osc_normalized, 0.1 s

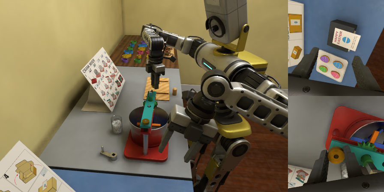R 318 -115 233, 0 0 -100, -16 99 0, 28. L 404 390 302, 38 -1 -93, -87 33 -36, 64. Base. Camera 567 745 705, -19 -84 -52, -98 22 0

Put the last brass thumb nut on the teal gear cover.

[0.028, 0.001, -0.006, 0.000, 0.000, 0.000, 0.66, 0.000, 0.000, 0.000, 0.000, 0.000, 0.000, -0.16, 0.000, 0.000, 0.000]
